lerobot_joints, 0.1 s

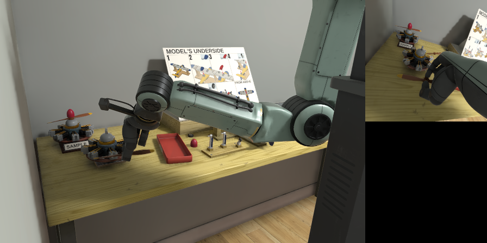R joints -79 -1 107 -39 -88 85, 294 427 866, 9 25 -96, 99 -11 6, 5, tips 22 38 128, 24 71 131, 8 54 76, -14 51 67. Torso joints 706. Camera -414 446 1196, 92 -23 -31, -24 -97 2
{"j1.pos": -79.0, "j2.pos": -0.7, "j3.pos": 107.5, "j4.pos": -38.9, "j5.pos": -87.7, "j6.pos": 84.6, "grip.pos": 5, "thumb_x.pos": 22.3, "thumb_y.pos": 38.0, "thumb_z.pos": 128.3, "index_x.pos": 24.5, "index_y.pos": 71.0, "index_z.pos": 130.6, "middle_x.pos": 8.1, "middle_y.pos": 53.8, "middle_z.pos": 75.6, "ring_x.pos": -13.5, "ring_y.pos": 50.8, "ring_z.pos": 67.4, "t1.pos": 705.9}

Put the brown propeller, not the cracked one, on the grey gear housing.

{"j1.pos": -75.6, "j2.pos": -1.1, "j3.pos": 111.2, "j4.pos": -38.7, "j5.pos": -81.9, "j6.pos": 77.1, "grip.pos": 0, "thumb_x.pos": 23.2, "thumb_y.pos": 42.8, "thumb_z.pos": 126.7, "index_x.pos": 24.6, "index_y.pos": 65.4, "index_z.pos": 127.8, "middle_x.pos": 8.1, "middle_y.pos": 53.8, "middle_z.pos": 75.5, "ring_x.pos": -13.5, "ring_y.pos": 50.8, "ring_z.pos": 67.3, "t1.pos": 705.9}
